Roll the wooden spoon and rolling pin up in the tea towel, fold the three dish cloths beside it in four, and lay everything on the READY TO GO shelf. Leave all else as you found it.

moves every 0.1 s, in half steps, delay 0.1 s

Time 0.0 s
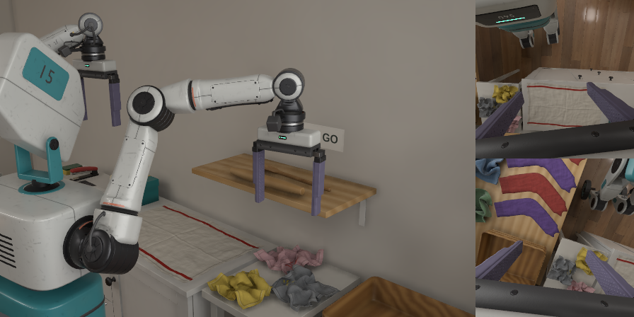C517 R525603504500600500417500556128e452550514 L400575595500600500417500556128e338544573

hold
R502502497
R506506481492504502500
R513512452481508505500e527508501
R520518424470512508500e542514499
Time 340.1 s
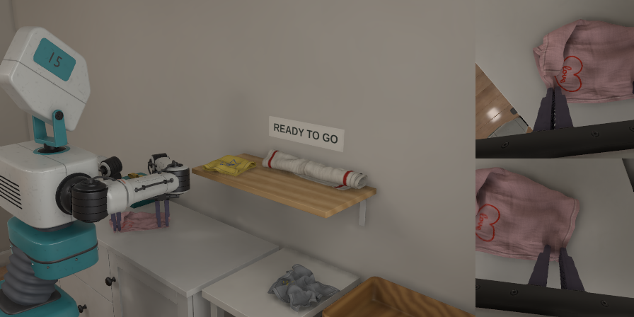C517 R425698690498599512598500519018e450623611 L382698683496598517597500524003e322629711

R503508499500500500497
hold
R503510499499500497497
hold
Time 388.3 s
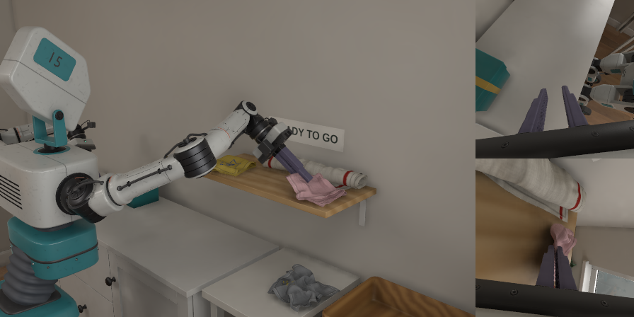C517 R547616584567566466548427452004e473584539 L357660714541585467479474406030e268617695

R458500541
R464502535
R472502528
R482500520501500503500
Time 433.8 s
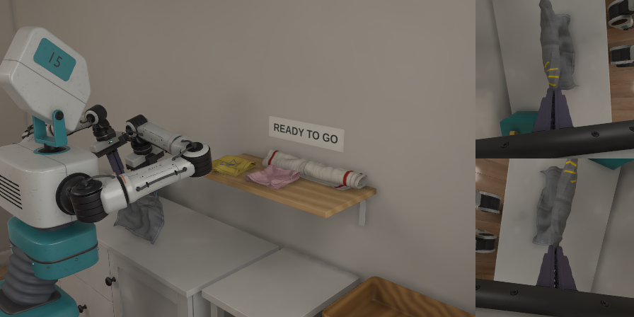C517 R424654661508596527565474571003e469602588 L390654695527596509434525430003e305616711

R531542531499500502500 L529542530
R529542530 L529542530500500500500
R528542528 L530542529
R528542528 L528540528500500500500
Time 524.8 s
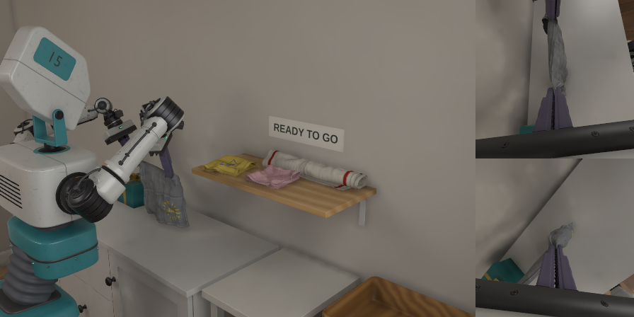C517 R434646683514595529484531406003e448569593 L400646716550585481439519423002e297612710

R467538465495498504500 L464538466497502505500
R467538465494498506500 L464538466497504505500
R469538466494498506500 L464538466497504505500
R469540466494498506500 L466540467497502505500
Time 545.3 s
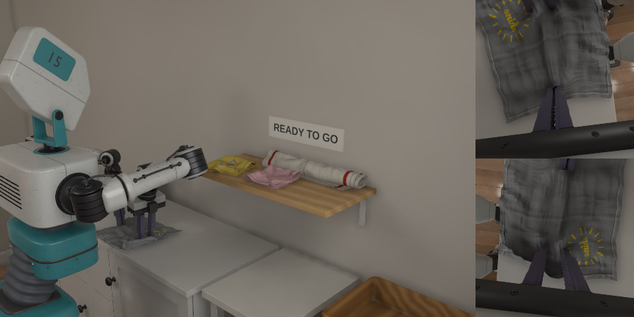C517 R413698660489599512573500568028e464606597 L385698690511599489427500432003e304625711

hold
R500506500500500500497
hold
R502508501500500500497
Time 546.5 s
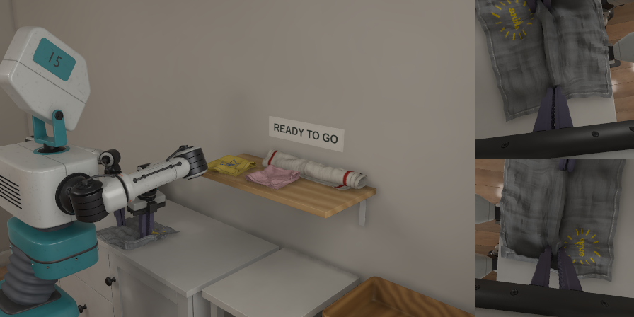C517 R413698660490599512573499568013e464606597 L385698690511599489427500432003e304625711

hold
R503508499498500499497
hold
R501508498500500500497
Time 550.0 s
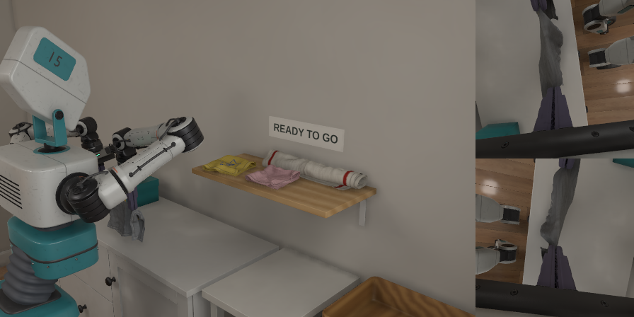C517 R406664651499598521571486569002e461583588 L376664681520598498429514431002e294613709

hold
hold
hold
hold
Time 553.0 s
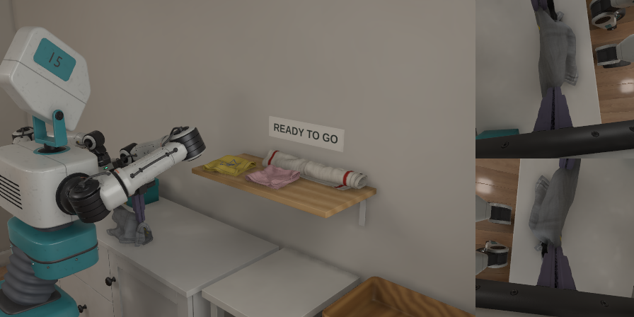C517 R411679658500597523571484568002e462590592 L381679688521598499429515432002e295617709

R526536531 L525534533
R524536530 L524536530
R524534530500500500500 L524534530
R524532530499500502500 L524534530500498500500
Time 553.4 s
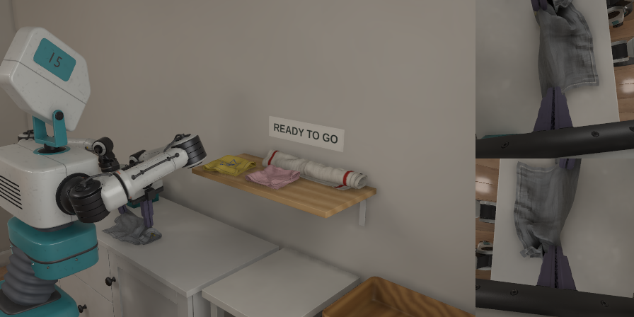C517 R417687665500597522571484568002e463596595 L387687695521598499429515432002e299620710

R527532529e499520511 L526532531
R529528530 L526528531499500502500
R528522528 L527522529
R526518524 L525518526
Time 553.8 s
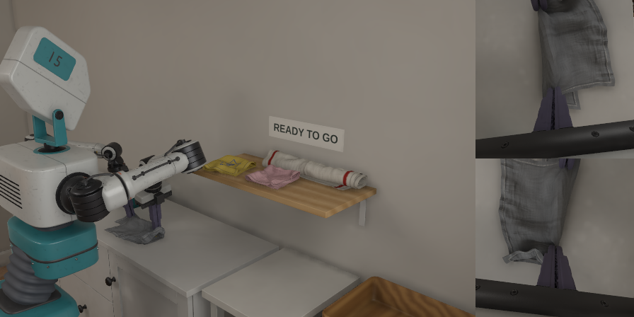C517 R423693672499598522571485569002e462601598 L393693702520598498429514431002e304623711

R520512521 L519512520
R513508514 L513506514
L507502508
R503500502
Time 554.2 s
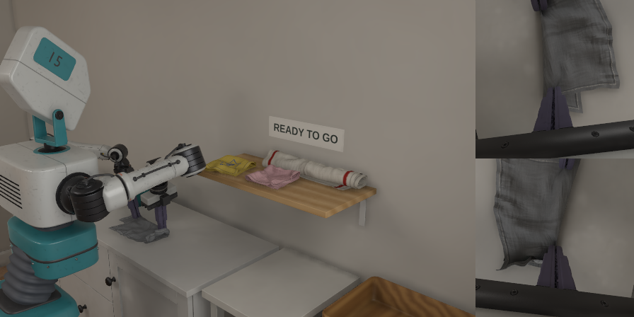C517 R427696675499598522571485569002e462605599 L397696705520598499429514431002e308624712

hold
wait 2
R504494505501500498500 L503494506504500498500
R506488513505500496500 L508490514506500494500
R511484520509500492500 L510484522509500492500
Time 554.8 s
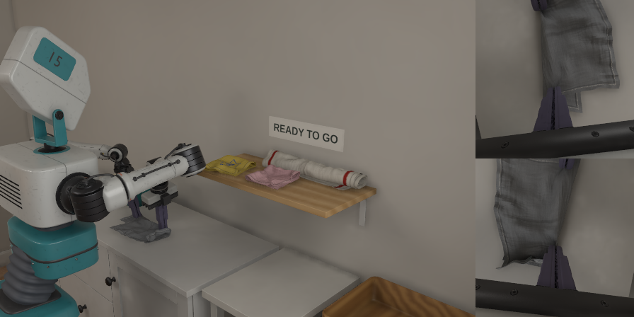C517 R427695676500597523571484568002e462605599 L398695706522598500429516432002e308624712

R514484524510500490500 L515482527510500490500
R516486528510500490500 L515484530510500490500
R518490529510500490500 L515490530512500491500
R518494529510500490500 L516496528512500491500
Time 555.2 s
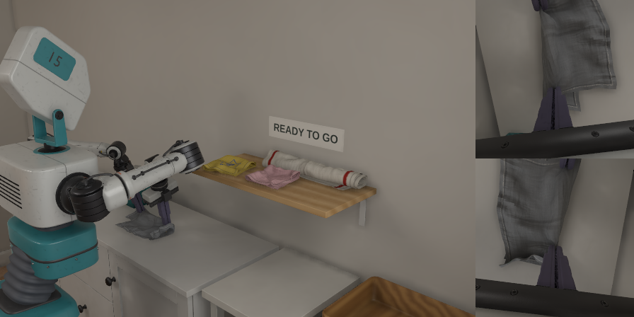C517 R431692682507595530569473567002e461602600 L401691712529595507430526433002e306624711

R516498528508500491500 L516500528509500492500
R516502528506500494500 L515504530506500494500
R518508529506500494500 L516506528506500494500
R519512527506500494500 L519510527506498494500
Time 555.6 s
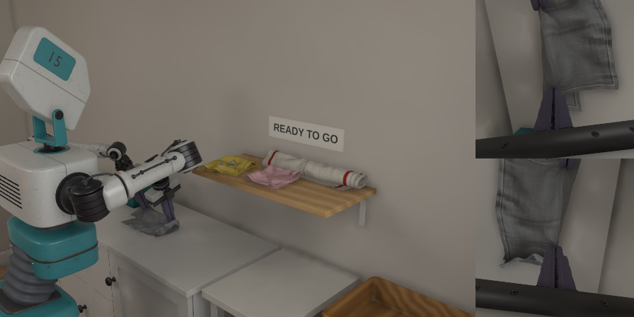C517 R434691688513593535568466565002e459603602 L404692718534593513432534435002e306624711

R517514526506500494500 L517514526506500494500
R514512520505500496500 L513514521505500496500
R510510515505500496500 L509510517505500496500
L504506509
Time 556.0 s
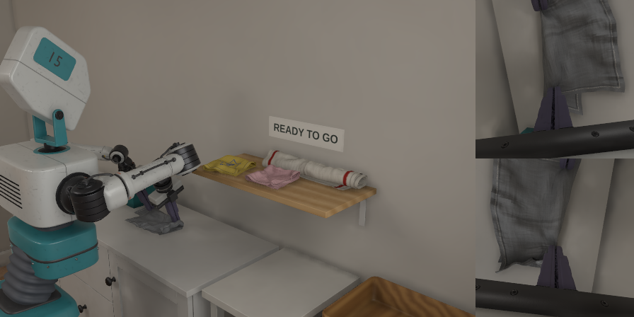C517 R438694693516591539566461564002e457605604 L408694723538591516434539436002e307626711

R502502501
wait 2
R500500500
R500498500500500500497 L500498500500500500504
R498490499499500502500 L500488500499500502500
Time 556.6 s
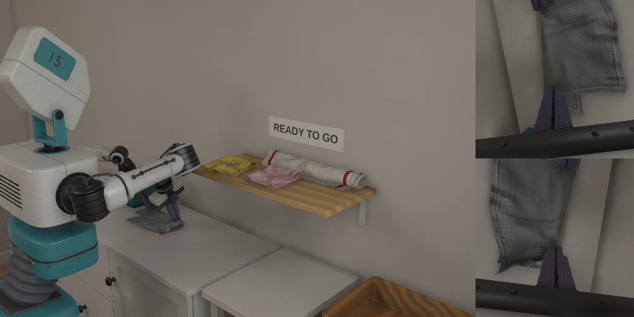C517 R438695694517590540566460564002e457606604 L408695724538591517434540437002e307626711

R499478497 L499476497e503486502
R497462494496500502504 L497462494498500503500e501478503
R494450490495500504500 L494452490497500505500e501476503
R493442484495500504500 L492442486495500504500
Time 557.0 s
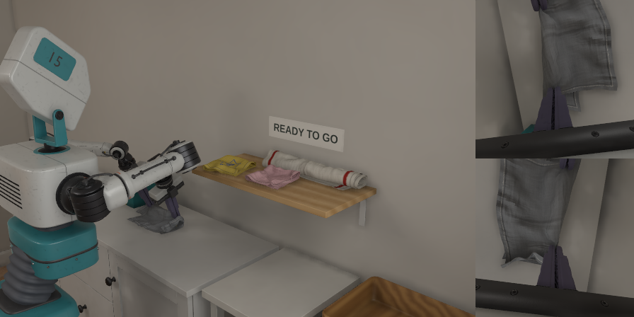C517 R437689693515591538566462564002e458603603 L408688723537592516433538436002e308624712

R490438481495500504500e502460485 L489438480494498506500
R483440477493500505500 L483440477493498508500
R481442473491500508500 L481442473492500509500
R476442466490500510500 L476442466490500510500
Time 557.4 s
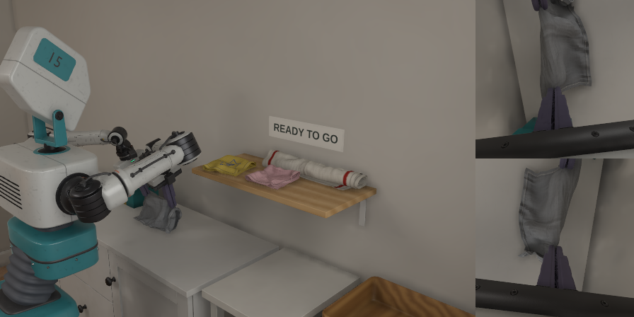C517 R435675689512593534568467566002e458596600 L405675718532594512432532434002e308619712

R471442458490500510500 L471442458489500512500
R467448453490500510500 L466448455489500512500
R462456450487500511500 L463456451489500512500
R460470449486500513500 L460472449489500512500
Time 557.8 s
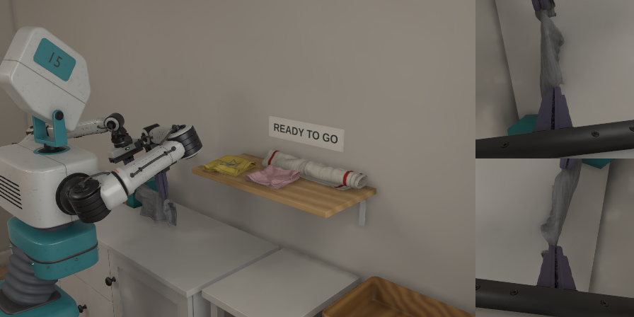C517 R428663679504596527570478568002e460590595 L398663709525597504430521432002e308614712

R458486448486500513500 L458484448486500513500
R456496447485500514500 L456494447484500516500
R456500445482500515500 L454500444483500518500e494490499
R453500441481500517500 L452500443483500518500
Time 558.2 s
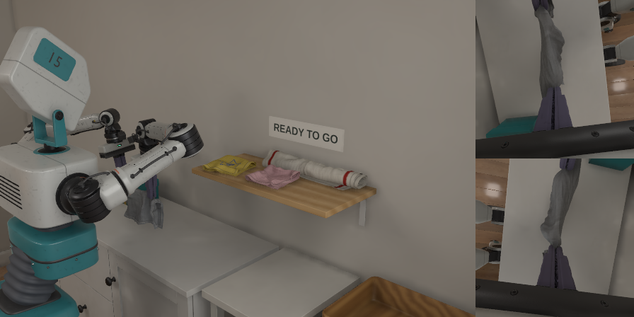C517 R418660668494598517571492570002e461588593 L389660698515599494429507430002e306612712

R449500441483500518500 L449500441481500517500
R447500440483500518500e507504492 L449500441481500517500
R448500438480500519500e506504494 L449500441481500517500
R450500442481500517500 L449500441483502518500
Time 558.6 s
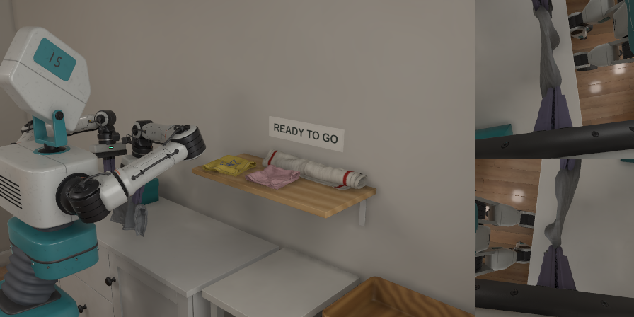C517 R407660655481598504571511569002e463589591 L377660685502598481429488431002e304611711

R451502444481500517500 L450502442483500518500
R453510445484500516500 L453510445484500516500
R456518447485500514500 L456520447485500514500
R462526453489500512500 L462526453486500513500
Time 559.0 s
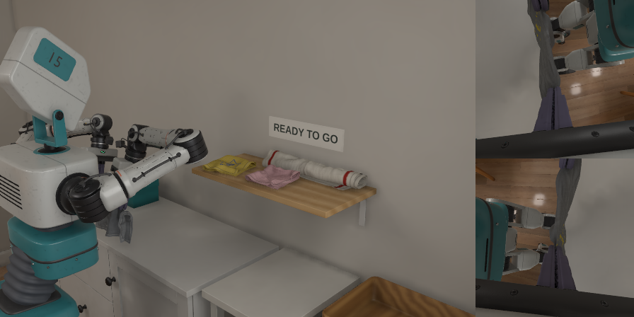C517 R396662643470595492569528567002e464592590 L367662672491595470431472433002e302612711

R469528462490500510500 L469528462490500510500
R477524471492500507500 L476522473493500508500
R483516481494500506500 L483516481494500506500
R490508490 L492508491
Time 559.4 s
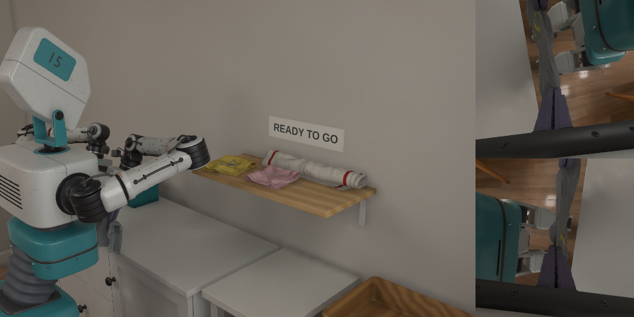C517 R390667635463592486567537564002e466596590 L360667665484592463434462435002e300615710

L498504496
hold
hold
hold
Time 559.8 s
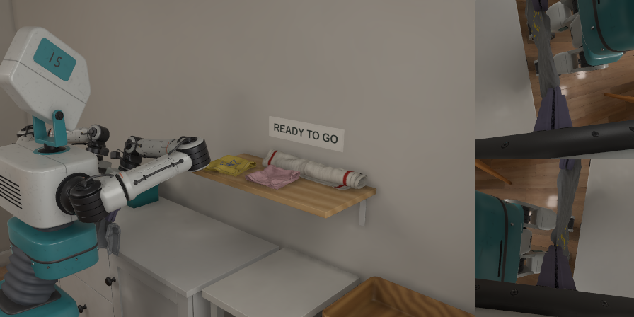C517 R389668634462591485567538564002e466598590 L360668664483591462434461436002e299616710

hold
hold
hold
hold
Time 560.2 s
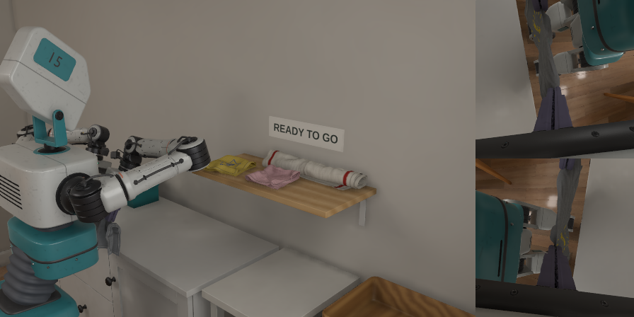C517 R389668634462591485567538564002e466598590 L360668664483591462434461436002e299616710

hold
hold
hold
hold
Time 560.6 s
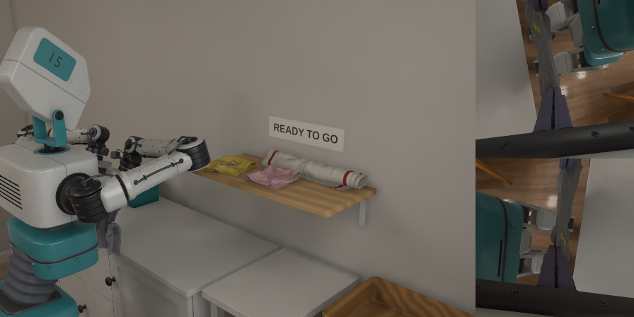C517 R389668634462591485567538564002e466598590 L360668664484591462434461436002e299616710

hold
R500508500 L500508500
R500518500 L499518502e498502499
R500528500499500502500 L499528502e498502499
R502536501 L499534502500502500500
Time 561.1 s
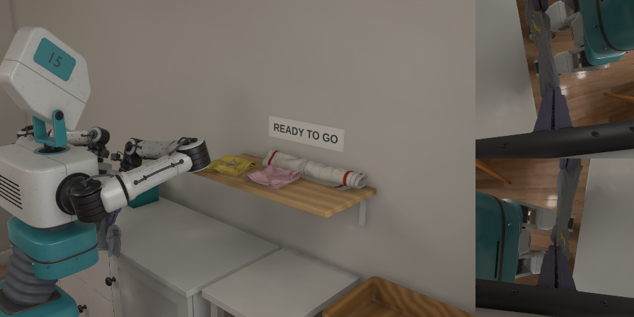C517 R389670634462591485567538564002e466598591 L360670664483591462434461436002e299616710

R503542502 L501542503497502501500
R503544502497500501500 L501544503
R504544505e497516510 L504544505
R508542507e499516506 L507540508
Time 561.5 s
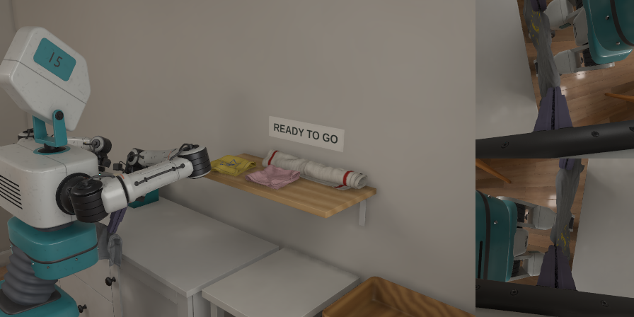C517 R390679635461591483566540564002e467604592 L360679665482590461434460437002e299619710

R514538515 L514538515
R522536522 L521538524
R528532528 L527534529
R532526530501500498500 L529526530
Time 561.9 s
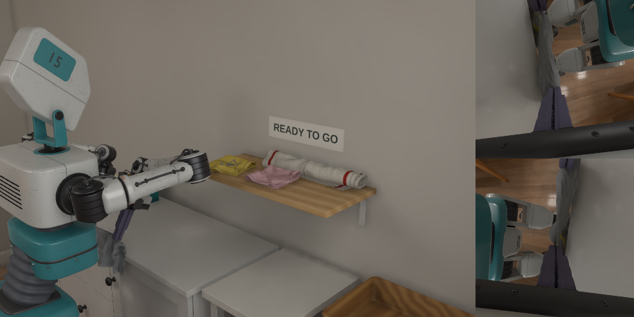C517 R393688639461591483566540564002e466608594 L363688668482590461434460437002e301623711

R532520532505500496500 L531518531505500496500
R533514535509500492500 L531514534509500492500
R535510536510500490500 L534510538510500490500
R534508538510500490500 L535508539510500490500
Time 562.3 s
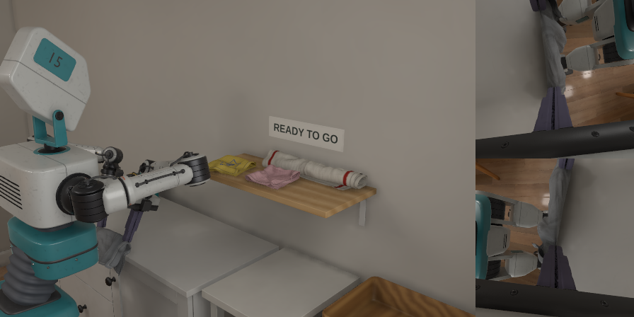C517 R400692646465593487567535565002e466611595 L370692675486592464432465436002e306624711

R535508539510500490500 L535508539510500490500e512490502
R537508540510500490500 L537508540512500491500e512494502
R537506540511500488500 L537506540513500489500e511498501
R535506539512500486500 L535508539512500486500
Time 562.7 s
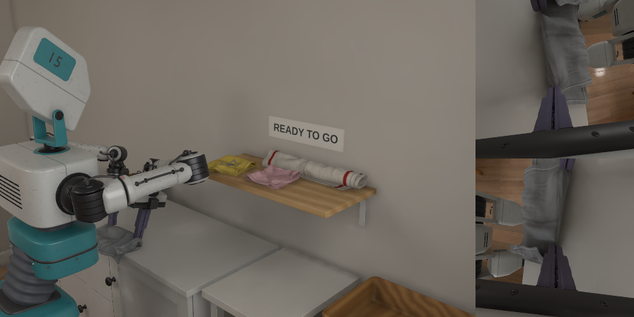C517 R408694654472596494570525568002e465610596 L379694684493596472430475433002e309623712

R535506539514500487500 L535506539512500486500
R535506539514500487500 L535506539514500487500
R532506537514500487500 L533504535514500487500
R526504531511500488500 L526504531511500488500
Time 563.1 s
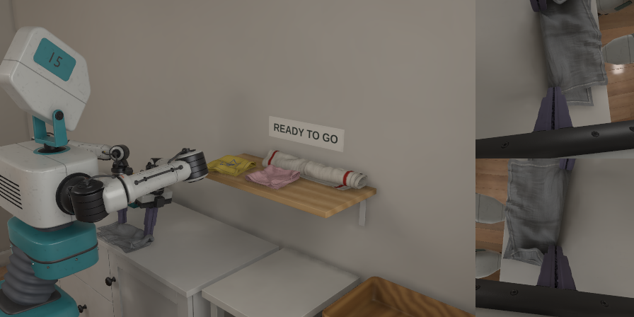C517 R416695663481598504571511569002e464608597 L386695692502598481428488432002e310624712

R521502524509500492500 L518502524508500491500
R514502515506500494500 L513502517506500494500
R508500507 L508502507504500498500
R502500504501500498500
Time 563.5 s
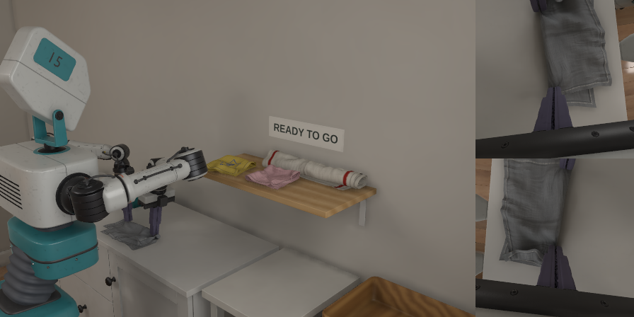C517 R420696667487599509572503570002e464607597 L390695697508599486427497431002e310624712

L500500500
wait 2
R498500499500500500528 L500500500500500500528
hold
R500500500
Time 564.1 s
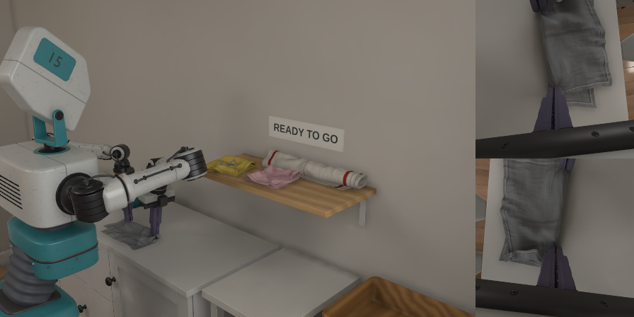C517 R420696667487599510572502570002e463607598 L391695697508599487428497431002e310624712

hold
hold
hold
hold
